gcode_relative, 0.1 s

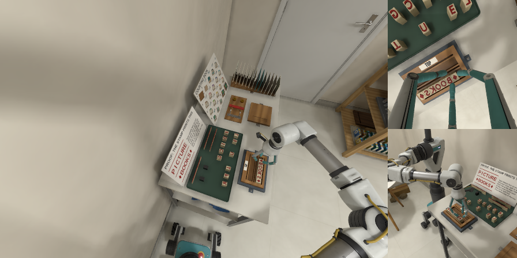R 615 -279 73, 7 0 -100, 38 -93 3, 32, tips 0 -23 200, 18 10 199, -20 12 199. Camera 186 5 936, 53 12 -84, 20 -98 -1

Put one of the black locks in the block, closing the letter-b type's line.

G91 G1 X-6.5 Y22.2 Z-0.8 A0.0 B0.0 C0.0 S32.5
